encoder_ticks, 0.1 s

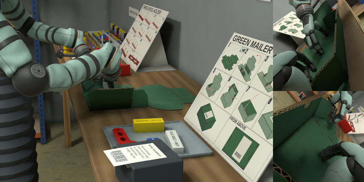R joints 30 25 -38 91 81 -76 -26, 426 -50 13, 12 2 -99, 8 100 3, 81, tips 12 -10 103, 18 88 104, 4 87 105. L joints 17 47 -43 114 64 -45 1, 377 116 31, 13 -19 -97, -52 82 -23, 29, tips 13 -10 91, 13 -68 91, 5 -37 62. Torso joints 349. Base. Camera 284 -1376 446, 16 94 -29, 99 -17 0
2392,2335,1612,3085,2969,1187,1749,81,12,-10,103,18,88,104,4,87,105,2243,2588,1563,3340,2775,1531,2062,29,13,-10,91,13,-68,91,5,-37,62,349,0,0,2048

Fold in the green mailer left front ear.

2397,2324,1600,3055,2956,1184,1750,81,16,-8,104,18,88,104,4,96,106,2334,2586,1513,3289,2927,1512,1941,28,13,-11,91,13,-68,91,6,-37,63,348,0,0,2048
